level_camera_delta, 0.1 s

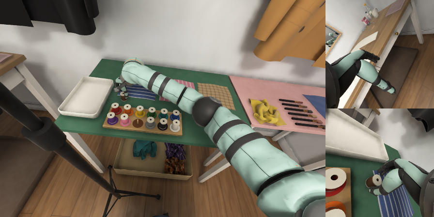R -148 445 463, 0 100 0, -66 0 75, 47, tips 13 9 104, 18 69 105, 3 70 105. L -590 319 -1, 0 100 0, 90 0 -44, 81, tips 13 10 103, 18 -89 104, 3 -89 105. Base. Head -20 32. Camera 486, 8 75 65, 99 -11 0

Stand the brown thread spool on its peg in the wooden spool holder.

R500507500500500500501t500501500i500500500m500500500 L500500500 B500500500 E500501
